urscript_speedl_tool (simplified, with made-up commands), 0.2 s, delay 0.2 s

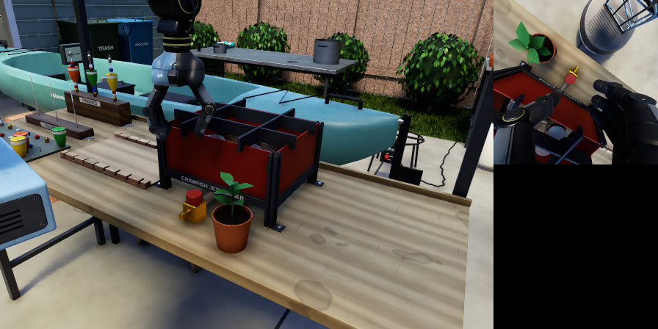R -145 278 792, 0 100 0, -100 0 0, 58, tips 0 -41 176, 30 40 178, 0 40 178, -30 40 178. Base. Camera 544, 1 42 91, 100 -3 0

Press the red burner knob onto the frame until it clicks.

speedl(in_tool([0.011, 0.020, -0.088, 0.00, 0.00, 0.00]), a=5)
rq_move(155)
set_thumb([0.000, 0.000, 0.000])
set_index([0.000, 0.000, 0.000])
set_middle([0.000, 0.000, 0.000])
set_ring([0.000, 0.000, 0.000])
set_base([0.000, 0.000, 0.00])
